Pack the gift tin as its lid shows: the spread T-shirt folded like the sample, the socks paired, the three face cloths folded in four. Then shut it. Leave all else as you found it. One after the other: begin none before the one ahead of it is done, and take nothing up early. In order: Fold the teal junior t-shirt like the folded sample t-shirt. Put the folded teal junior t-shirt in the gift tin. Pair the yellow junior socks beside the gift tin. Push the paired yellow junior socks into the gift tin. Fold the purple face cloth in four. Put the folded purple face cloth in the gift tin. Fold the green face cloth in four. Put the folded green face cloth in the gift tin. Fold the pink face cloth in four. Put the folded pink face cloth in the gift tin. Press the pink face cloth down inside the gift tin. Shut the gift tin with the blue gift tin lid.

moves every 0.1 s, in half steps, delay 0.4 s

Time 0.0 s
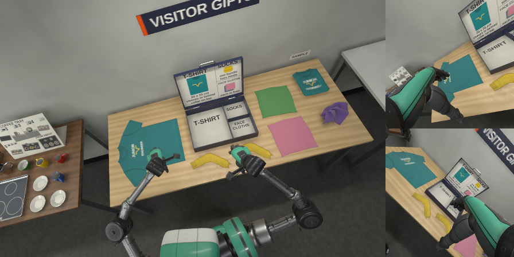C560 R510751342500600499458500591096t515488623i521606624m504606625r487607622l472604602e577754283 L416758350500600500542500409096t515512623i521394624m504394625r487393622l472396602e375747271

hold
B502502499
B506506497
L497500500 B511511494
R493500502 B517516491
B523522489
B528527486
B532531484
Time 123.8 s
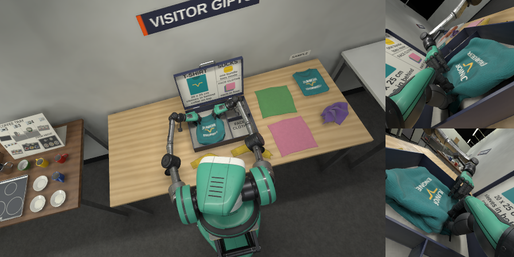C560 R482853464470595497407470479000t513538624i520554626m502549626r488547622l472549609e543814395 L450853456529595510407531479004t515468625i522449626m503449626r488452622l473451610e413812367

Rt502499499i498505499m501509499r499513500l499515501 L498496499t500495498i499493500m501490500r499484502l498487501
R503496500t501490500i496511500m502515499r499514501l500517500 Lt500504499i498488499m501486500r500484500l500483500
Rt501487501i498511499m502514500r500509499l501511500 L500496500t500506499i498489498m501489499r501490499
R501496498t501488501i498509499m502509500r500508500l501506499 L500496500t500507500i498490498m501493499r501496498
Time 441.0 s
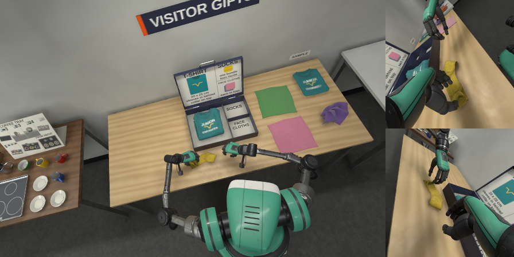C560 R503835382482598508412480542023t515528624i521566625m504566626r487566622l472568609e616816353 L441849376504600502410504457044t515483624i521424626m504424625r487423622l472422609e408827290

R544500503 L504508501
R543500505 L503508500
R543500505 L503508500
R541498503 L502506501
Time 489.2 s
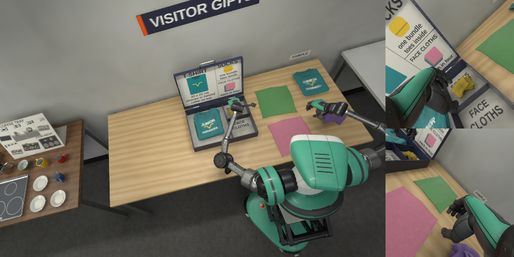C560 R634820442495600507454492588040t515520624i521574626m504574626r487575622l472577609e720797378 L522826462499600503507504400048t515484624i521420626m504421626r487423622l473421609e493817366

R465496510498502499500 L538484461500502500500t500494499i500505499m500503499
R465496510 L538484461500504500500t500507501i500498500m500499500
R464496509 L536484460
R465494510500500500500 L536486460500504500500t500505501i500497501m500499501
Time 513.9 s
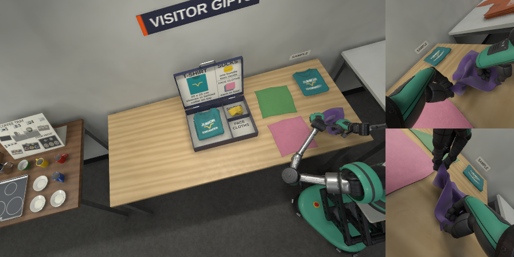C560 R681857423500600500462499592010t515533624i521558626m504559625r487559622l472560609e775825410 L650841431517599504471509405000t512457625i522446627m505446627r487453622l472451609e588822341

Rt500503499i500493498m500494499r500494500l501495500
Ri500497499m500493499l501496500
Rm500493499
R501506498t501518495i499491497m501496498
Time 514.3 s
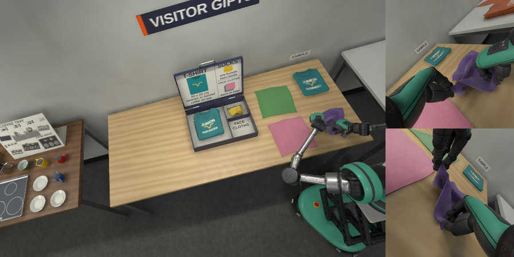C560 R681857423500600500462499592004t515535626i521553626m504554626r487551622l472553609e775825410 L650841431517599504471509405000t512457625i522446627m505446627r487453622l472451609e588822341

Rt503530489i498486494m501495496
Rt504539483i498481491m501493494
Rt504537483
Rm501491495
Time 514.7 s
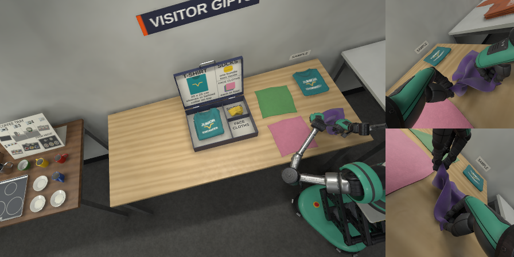C560 R681857423500600500462499592003t515534625i522552626m504550626r487547622l473549609e775825410 L650841431517599504471509405000t512457625i522446627m505446627r487453622l472451609e588822341

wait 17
R506496502499500502500 L501494498500498500500
R510486503499500504500 L504486498499494502500
R516472506499500507500 L507478498497492503500
R520460507498500509500 L510474498496492505500
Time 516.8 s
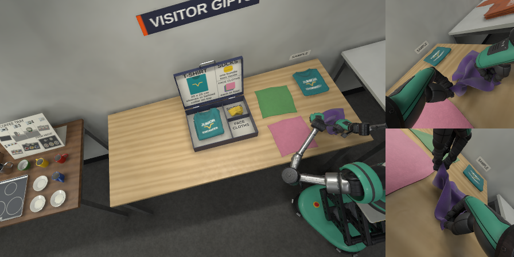C560 R681857423500600500462500592001t514536625i520553626m504552625r487548622l473549609e775825410 L650841431517599504471509405000t512457625i522446627m505446627r487453622l472451609e588822341

R524452509497500510500 L511468496498490506500
R525448511498500512500 L509464495498488506500
R527446512498500512500e537476497 L509462495498486506500
R525446511498500512500 L512462495498486506500
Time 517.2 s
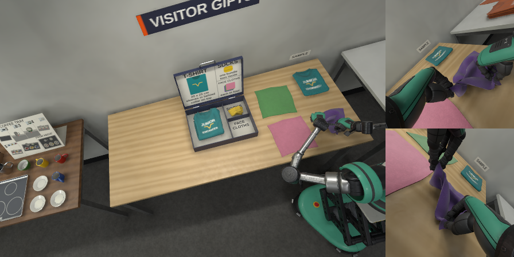C560 R684852424495600499462499592001t514537625i520553626m504553626r487548622l473549609e780824409 L651837431515599503475507403000t512457625i522446627m505446628r487453622l472451609e588822344

R525444511497500513500 L512460495498488506500
R525446511495500512500 L509460495496488505500
R525446511497500510500 L509460495496488505500
R524446509498500512500 L509460495498488506500
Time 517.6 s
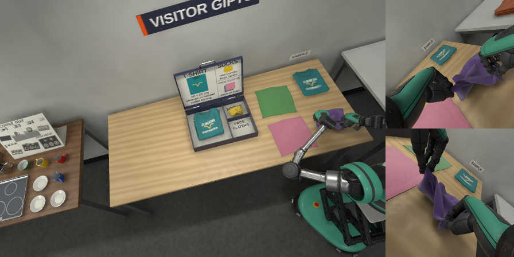C560 R688840426487599498462497592001t514537625i520553626m504553626r487548622l473549609e787820408 L653829430510599503485505401000t512457625i522446627m505446628r487453622l472451609e590820350

R524446509498500512500 L509460495498490506500
R524446509497502510500 L511460493497492503500
R524444509495502509500 L509460492497492503500
R525444511496504507500 L508458494499494504500e509472526
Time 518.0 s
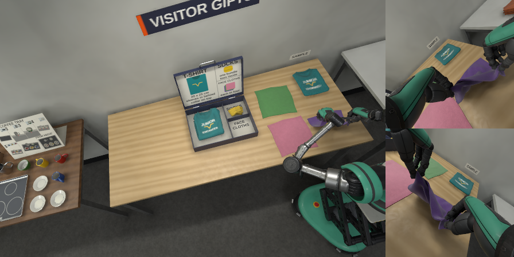C560 R693829429478597496462496593001t514537625i520553626m504553626r487548622l473549609e793816406 L655821429506600502493502400000t512457625i522446627m505446628r487453622l472451609e593817358

R525446511496504507500 L508458494499494504500e505462522
R524446509495504509500 L508458494499494502500e499452517
R522446508497504510500e515478497 L509458492499494502500e498450514
R522444508498504509500 L509456492499494502500e500448513
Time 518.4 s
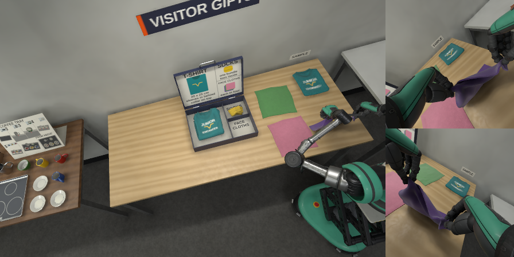C560 R698817431471596494464496593001t514537625i520553626m504553626r487548622l473549609e797812405 L657812427503600501499501400000t512457625i522446627m505446628r487453622l472451609e596812364

R524444509496504507500 L509454492499494502500e501446511
R524446509496504507500 L506458492499494502500e501450508
R519452508496502507500 L505462494499496502500e500450503
R515460507498502506500 L505468494499496502500e500454500
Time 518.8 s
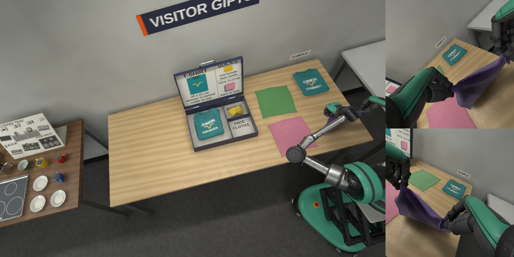C560 R703806433465593492468496594001t514537625i520553626m504553626r487547622l473549609e801808405 L659803426502600501503501400000t512457625i522446627m505446628r487453622l472451609e596802368

R512470505499502504500 L504474495e500462497
R509480502499502504500 L503482497e500474497
R504488501 L501490498500498500500
hold
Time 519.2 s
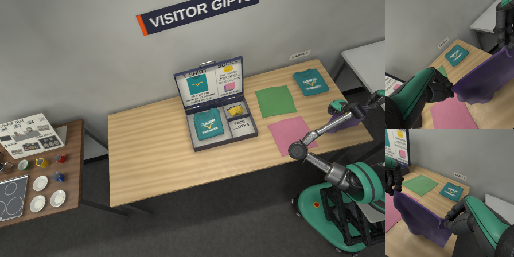C560 R707796435460591491470496595001t514537625i520553626m504553626r487547622l473549609e802805405 L660795425500600500507500400000t512457625i522446627m505446628r487453622l472451609e596791369

hold
hold
hold
hold
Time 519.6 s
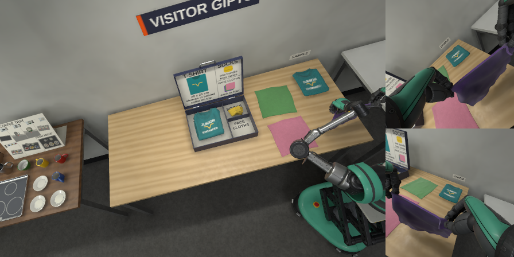C560 R708793435458590491471496596001t514537625i520553626m504553626r487547622l473549609e802804404 L660793424500600500508500400000t512457625i522446627m505446628r487453622l472451609e596788368

hold
hold
hold
hold
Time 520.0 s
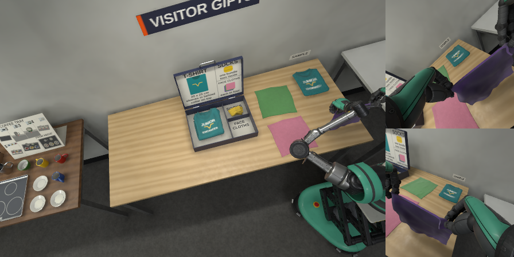C560 R708793435458590491471496596001t514537625i520553626m504553626r487547622l473549609e802804404 L660793424500600500508500400000t512457625i522446627m505446628r487453622l472451609e596788368

hold
hold
hold
hold
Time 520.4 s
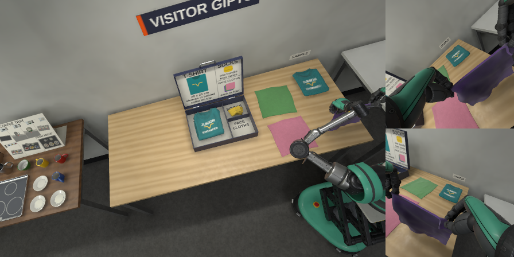C560 R708793435458590491471496596001t514537625i520553626m504553626r487547622l473549609e802804404 L660793424500600500508500400000t512457625i522446627m505446628r487453622l472451609e596788368

hold
hold
hold
hold
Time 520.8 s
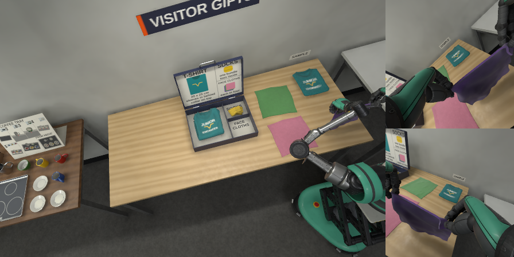C560 R708793435458590491471496596001t514537625i520553626m504553626r487547622l473549609e802804404 L660793424500600500508500400000t512457625i522446627m505446628r487453622l472451609e596788368

hold
hold
hold
hold
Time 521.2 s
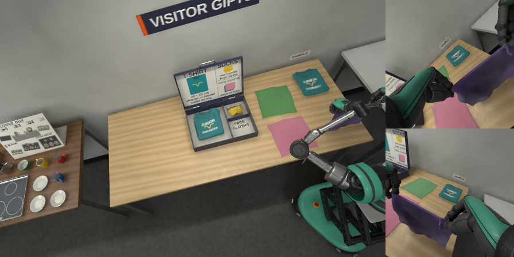C560 R708793435458590491471496596001t514537625i520553626m504553626r487547622l473549609e802804404 L660793424500600500508500400000t512457625i522446627m505446628r487453622l472451609e596788368

hold
hold
hold
hold
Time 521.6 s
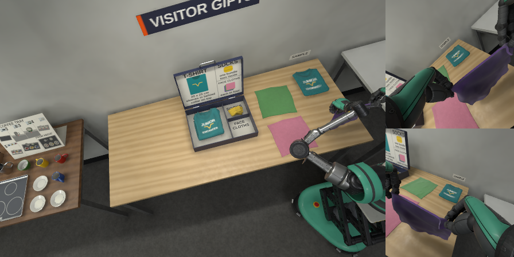C560 R708793435458590491471496596001t514537625i520553626m504553626r487547622l473549609e802804404 L660793424500600500508500400000t512457625i522446627m505446628r487453622l472451609e596788368

hold
hold
hold
hold
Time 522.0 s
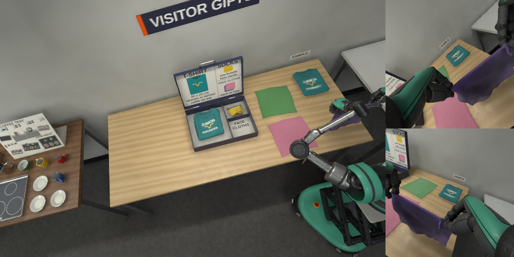C560 R708793435458590491471496596001t514537625i520553626m504553626r487547622l473549609e802804404 L660793424500600500508500400000t512457625i522446627m505446628r487453622l472451609e596788368

hold
hold
hold
hold
